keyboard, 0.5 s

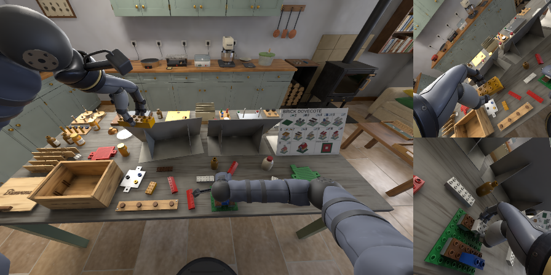R 83 662 338, 26 97 3, -4 -2 100, 25, tips 14 26 124, 24 66 125, 7 67 124, -10 43 56, -22 42 51. L -202 227 327, 0 100 0, -14 0 -99, 25, tips 15 -26 124, 23 -67 125, 6 -67 125, -10 -43 56, -22 -42 51. Base. Head 0 43. Camera 710, 0 68 73, 100 0 0

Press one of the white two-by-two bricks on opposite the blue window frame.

R> r2 z4 thumb -5 -36 13 index 2 18 5 middle 1 18 6 L> x15
